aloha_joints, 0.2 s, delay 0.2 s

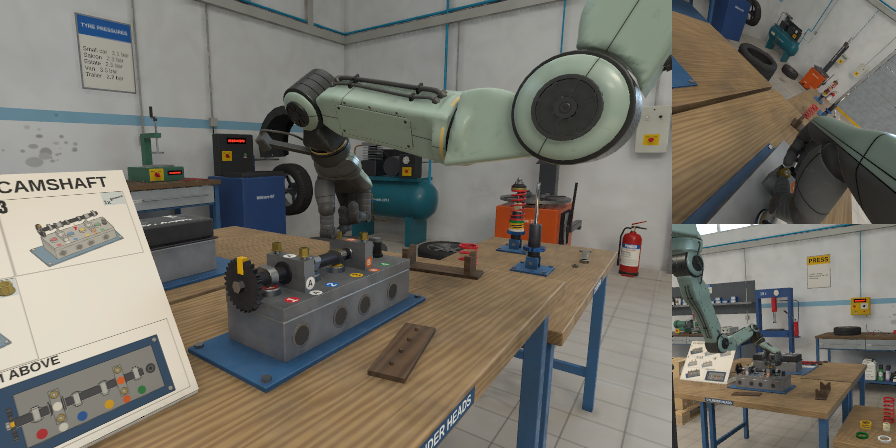R joints -20 20 82 -36 -92 72, 651 81 981, 0 0 -100, 54 -84 0, 9, tips 22 36 129, 23 77 131, 8 52 89, -13 48 80. Torso joints 827. Camera 11 483 1138, 84 -52 -17, -53 -85 -1
[-0.341, 0.353, 1.439, -0.625, -1.612, 1.251, 0.08, 0.022, 0.036, 0.129, 0.023, 0.077, 0.131, 0.008, 0.052, 0.089, -0.013, 0.048, 0.080, 0.827]

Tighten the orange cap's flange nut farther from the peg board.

[-0.242, 0.223, 1.628, -0.385, -1.330, 0.639, 0.07, 0.022, 0.036, 0.129, 0.023, 0.076, 0.131, 0.008, 0.053, 0.089, -0.013, 0.048, 0.079, 0.827]
